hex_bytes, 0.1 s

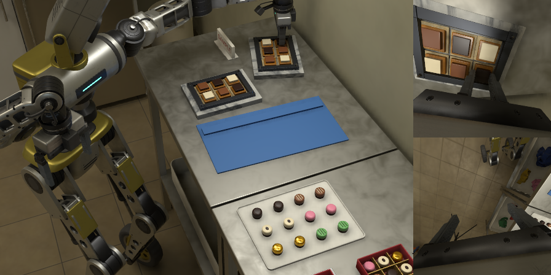R -360 1014 989, 0 100 0, 59 0 81, 110. L 210 1281 1839, 0 100 -1, -3 1 100, 30. Base. Camera 1329, -3 69 72, 100 4 0

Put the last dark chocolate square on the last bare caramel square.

800800800800800800000800800800800800800968800800800
